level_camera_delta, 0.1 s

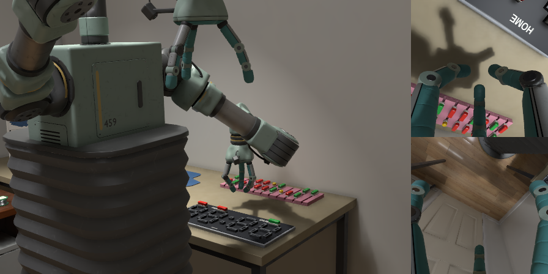R -9 83 913, 0 100 0, 61 0 79, 142, tips 0 -82 147, 71 41 147, -71 41 147. L 98 521 1645, -1 100 -1, -95 -1 -32, 30, tips 0 23 147, 20 -12 146, -19 -11 146. Base. Camera 590, -1 21 98, 100 3 0

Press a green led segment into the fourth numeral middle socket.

R500500500500500500500 L576500526500538499501t500500500i500500500m500500500 B500500500
